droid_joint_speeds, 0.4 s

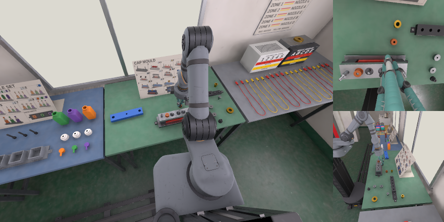R joints -5 8 41 127 2 2 -58, 560 -8 129, 16 -1 -99, 78 -62 13, 18. Torso joints 872. Base. Head -8 57. Camera 10 159 893, 54 -7 -84, -13 -99 0

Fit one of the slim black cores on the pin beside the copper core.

[-0.36, 0.13, -0.24, 0.47, 0.07, -0.20, 0.15, 0.92, 0.000, 0.000, 0.000, 0.000, 0.00, 0.00]
